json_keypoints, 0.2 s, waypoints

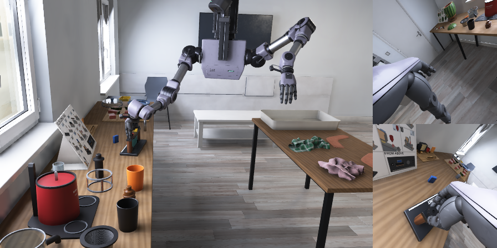R 484 -505 121, 1 1 -100, -85 -53 -1, 19, tips 14 29 125, 22 65 126, 5 63 125, -12 43 56, -28 40 51. L 517 347 406, 0 0 -100, -100 0 0, 96, tips 15 12 123, 26 -105 124, 5 -106 125, -16 -106 122, -40 -102 103. Base. Camera 2255 115 743, -95 -15 -28, -16 99 3
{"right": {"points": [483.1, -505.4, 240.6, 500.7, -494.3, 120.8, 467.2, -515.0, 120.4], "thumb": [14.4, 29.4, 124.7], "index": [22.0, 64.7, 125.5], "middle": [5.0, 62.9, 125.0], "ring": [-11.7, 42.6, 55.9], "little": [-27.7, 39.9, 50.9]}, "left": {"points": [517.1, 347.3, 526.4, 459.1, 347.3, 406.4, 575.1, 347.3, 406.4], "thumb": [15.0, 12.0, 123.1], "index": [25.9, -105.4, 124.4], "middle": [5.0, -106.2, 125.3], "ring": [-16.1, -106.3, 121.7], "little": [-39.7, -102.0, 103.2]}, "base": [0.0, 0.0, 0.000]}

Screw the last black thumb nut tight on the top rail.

{"right": {"points": [483.0, -506.8, 241.6, 500.6, -495.0, 121.8, 466.9, -517.1, 121.4], "thumb": [13.4, 28.4, 124.7], "index": [22.0, 65.4, 125.8], "middle": [5.0, 63.6, 125.2], "ring": [-11.6, 42.6, 55.8], "little": [-27.5, 40.0, 50.8]}, "left": {"points": [517.0, 347.0, 526.2, 459.0, 347.0, 406.1, 575.0, 347.0, 406.2]}, "base": [-0.2, -0.1, 0.000]}
